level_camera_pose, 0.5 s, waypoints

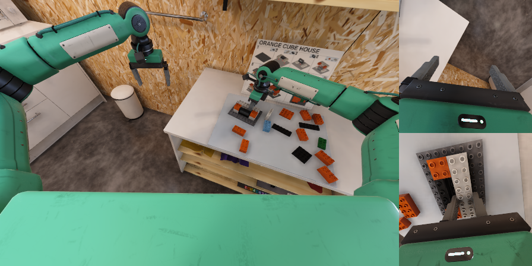R 288 523 536, -1 100 1, 58 -1 81, 31. L -191 341 497, 0 100 0, -100 0 1, 110. Base. Camera 577, 0 82 57, 100 0 0
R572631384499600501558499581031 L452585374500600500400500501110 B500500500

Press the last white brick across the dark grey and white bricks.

R572632384499600502558500581001 L452585375500600500400500501110
